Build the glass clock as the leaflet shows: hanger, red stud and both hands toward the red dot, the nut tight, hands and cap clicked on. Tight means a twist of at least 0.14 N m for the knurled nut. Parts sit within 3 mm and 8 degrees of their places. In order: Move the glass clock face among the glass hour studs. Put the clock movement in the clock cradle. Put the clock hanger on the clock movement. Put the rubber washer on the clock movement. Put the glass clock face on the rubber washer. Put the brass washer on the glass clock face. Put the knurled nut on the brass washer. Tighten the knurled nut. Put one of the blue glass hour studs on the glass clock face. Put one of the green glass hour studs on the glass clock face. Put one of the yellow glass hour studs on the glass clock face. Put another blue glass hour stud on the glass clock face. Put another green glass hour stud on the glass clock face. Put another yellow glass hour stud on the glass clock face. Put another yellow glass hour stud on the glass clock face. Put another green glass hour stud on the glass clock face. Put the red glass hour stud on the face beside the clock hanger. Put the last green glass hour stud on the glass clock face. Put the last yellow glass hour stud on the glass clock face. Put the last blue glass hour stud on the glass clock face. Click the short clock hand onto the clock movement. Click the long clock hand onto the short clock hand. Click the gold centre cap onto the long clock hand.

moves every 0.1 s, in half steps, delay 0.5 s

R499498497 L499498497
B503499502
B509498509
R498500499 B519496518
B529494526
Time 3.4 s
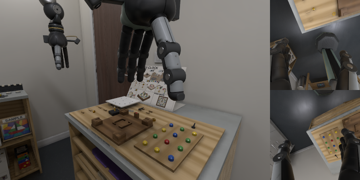C512 R506507307501600500460500592126t500425645i523574647m500574647r477574647e470426243 L412503408500600500540500409126t500576645i523426647m500426647r477426647e343403424

L505502503 B536493532
B543492539
B548491544
B551490547
B551491547
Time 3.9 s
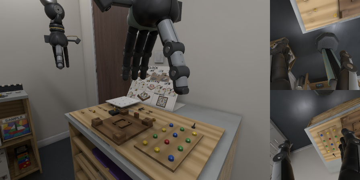C512 R512506316501600500456500590126t500425645i523574647m500574647r477574647e479426251 L413503412500600500545500411126t500576645i523426647m500426647r477426647e345403425

B551491547
B549491545
B544491541
B538493535
B530494528
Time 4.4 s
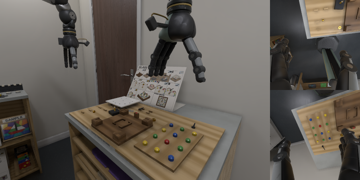C512 R534507353501600500440500580126t500425645i523574647m500574647r477574647e510426279 L419503430500600500560500420126t500576645i523426647m500426647r477426647e348403429

B521496520
B512497512
hold
hold
hold
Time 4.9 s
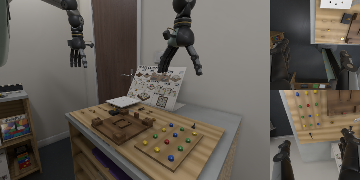C512 R544507381500600500431500572126t500425645i523574647m500574647r477574647e532426308 L421503443500600499570500428126t500576645i523426647m500426647r477426647e351403434

hold
hold
hold
hold
hold
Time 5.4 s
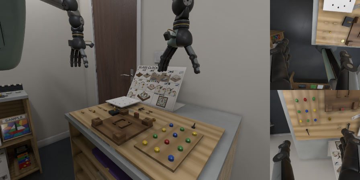C512 R545506385501600500429500571126t500425645i523574647m500574647r477574647e535426312 L420503444500600500571500430126t500576645i523426647m500426647r477426647e351403434

hold
hold
Ri500502499r500502499
Ri500509496r500509496
Ri500514493r500514493
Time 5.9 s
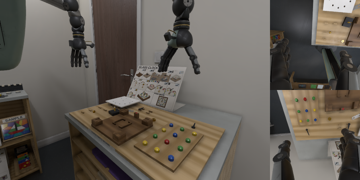C512 R545507385501600500429500571126t500425645i523574647m500574647r477574647e535426312 L421503444500600500571500430126t500576645i523426647m500426647r477426647e351403434

Ri500519489r500519489
Ri500515491r500515491
Ri500513491r500513491
Ri500509493r500509493
Ri500507494r500507494
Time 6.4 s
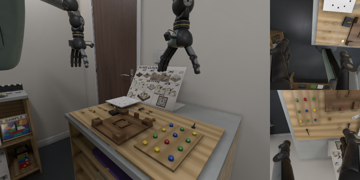C512 R545507385501600500429500571126t500425645i523581643m500574647r477581643e535426312 L421503445500600500571500430126t500576645i523426647m500426647r477426647e351403434

hold
Ri500502498r500502498 Li500499500r500499500
Li500492496r500492496
Li500484492r500484492
Li500481489r500481489
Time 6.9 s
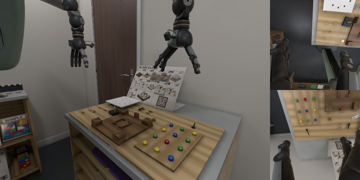C512 R545507385501600500429500571126t500424645i523600631m500574647r477600631e535426312 L421503444500600500571500430126t500576645i523426647m500426647r477426647e351403434

Li500483489r500483489
Li500487491r500487491
Li500491493r500491493
Li500495496r500495496
hold
Rt500503500m500497500 Lt500497500m500503500
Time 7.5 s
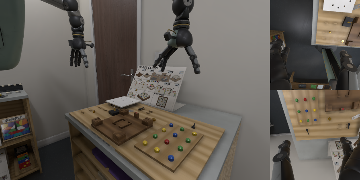C512 R545507385501600500429500571126t500424645i523602629m500574647r477602629e535426312 L421503444500600500571500430126t500576645i523409638m500426647r477409638e351403434

R499500497t500506500m500494500 L499500497t500493500m500507500
Rt500509500m500491500e495492506 Lt500491500m500509500
R499500497t500510500m500490500 Lt500490500m500510500
Rt500510500m500490500 Lt500490500m500510500
Rt500508499m500490499 Lt500492500m500511500
Rt500506499m500489499 Lt500494500m500511500
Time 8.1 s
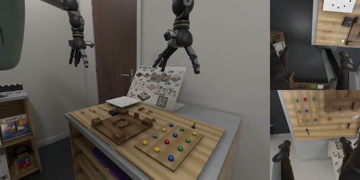C512 R545507385501600500429500571125t500428645i523602629m500570647r477602629e535426312 L421503444500600500571500430125t500572645i523398630m500430647r477398630e351403434

Rt500506500m500489500 Lt500494500m500511500
Rt500507500m500495500 Lt500494499m500510500
R498498495t500508500m500494500 L498498495t500493499m500504500
Rt500509500m500495500 Lt500492499m500504500
Rt500508500m500496500 Lt500492500m500502500
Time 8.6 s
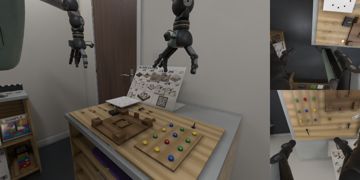C512 R545507385501600500429500571096t500441645i523602629m500554646r477602629e534424312 L421503444500600500571500430096t500559646i523398630m500446647r477398630e351403434

Rt500504500i500499501m500488499r500499501 Lt500497500i500501500m500512499r500501500
Rt500497500i500500501m500499500r500500501 Lt500502500i500500499m500501500r500500499
Rt500499499 Lt500500499
Rt500503500 Lt500499500m500497500
Rt500509500i500498502m500488499r500498502 L498496499t500488500i500498498m500515498r500498498
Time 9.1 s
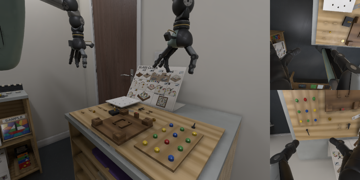C512 R545507385501600500429500571077t500451645i523602629m500545646r477602629e535424312 L420503444500600500571500430077t500550645i523398630m500455647r477398630e351403434

Rt500502500i500500499m500501500r500500499 L496496503500498500500t500498500i500496496m500499500r500496496
Rt500502500i500500499m500499500r500500499 L493494505501494498500t500498500m500499500
Rt500499500i500501499m500507501r500501499 L490494511502490496500i500496496m500491501r500496496
R497498496m500504500 L487492516500486496500m500495500e485502495
Ri500503498r500503498 L484492519500484496500e483500494
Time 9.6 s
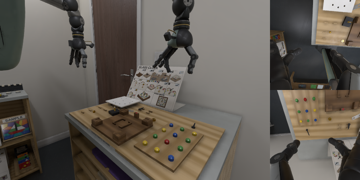C512 R545507385501600500429500571070t500453645i523602630m500541646r477602630e535424312 L420503444500600500571500430069t500547645i523402633m500461646r477402633e351403434

Ri500503497r500503497 L480490521501482494500e477504493
Ri500502498r500502498 L478490525501478494500e472508493
L475490528499476493500i500496497r500496497e468510493
L472490528500474491500e463514493
L471492530500472491500e462518492
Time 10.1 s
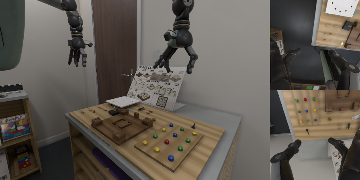C512 R545507385501600500429500571071t500454645i523601631m500543647r477601631e535424312 L418502448503600500578497437071t500545645i523403634m500457647r477403634e346404433

L469496529498470490500i500496496r500496496e462522492
L467498530495466488500e458526490
L468500528493466487500i500496497r500496497e459528493
L469504527493466487500i500498498r500498498e459534493
L470510523493466487500i500497497r500497497e461538494
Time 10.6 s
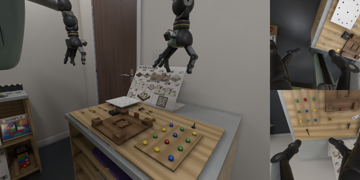C512 R545507385501600500429500571072t500454645i523603629m500544646r477603629e535424312 L411500456511599501590491456071t500545645i523401632m500456647r477401632e335408430

L472516520489466486500
L478518518488468485500
L484524514487468487500
L490528511485468486500e478556504
L500532504482472487500e481566511
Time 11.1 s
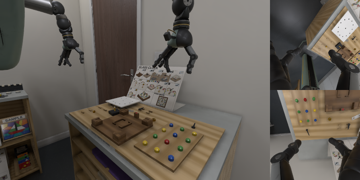C512 R545507385501600500429500571072t500454645i523603629m500544646r477603629e535425312 L403502465524597499597476491071t500545645i523398630m500456647r477398630e322418427

L508536502480474486500e488570514
L516538499479476487500e495570518
L525538495479478489500e504570522
L534540490478480491500e512568526
L544538489479484492500e519564530
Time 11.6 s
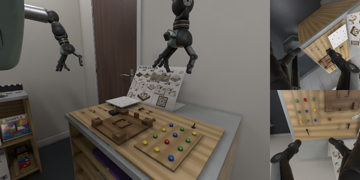C512 R545507385501600500429500571072t500454645i523603629m500544646r477603629e535425312 L400508469537593494591464520071t500545645i523397629m500456647r477397629e314433427

L549534487480486495500e527558531
L555532485481488497500e535558533
L557530484481490497500e540554536
L561524481482494500500e548546538
L561520481486496502500e551526537
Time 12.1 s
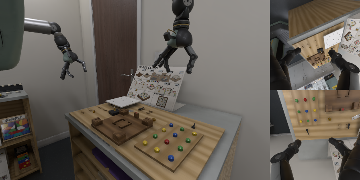C512 R545507385501600500429500571072t500454645i523603629m500544646r477603629e535424312 L409519468549586484581462544071t500545645i523397629m500456647r477397629e315450432

L564514483488496505500e559514539
L561510486491496509500e562508536
L554508487493498510500e562502533
L550506489496498512500e562494529
L545502491498498513500e562484529
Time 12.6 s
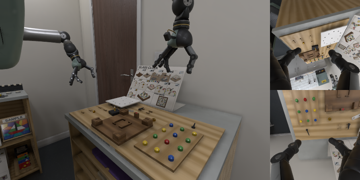C512 R545507385501600500429501571072t500454645i523603629m500544646r477603629e535424312 L424527464551582473577470556071t500545645i523397629m500456647r477397629e325461441

L540498491500498513500e561478526
L536496491503498517500e563470525
L530494495505498521500e565468522
L524492497507498521500e564464519
L516490499508498520500e562458511
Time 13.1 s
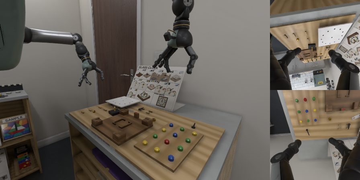C512 R545507385501600500429500571072t500454645i523603629m500544646r477603629e535424312 L440529462542585469578483560071t500545645i523397629m500456647r477397629e341460449

L512486504511498519500e559450507
L505486507512498520500e554454505
L501482512512496520500e551454501
L498480517513494518500e546456498
L496476521514494516500e545456496
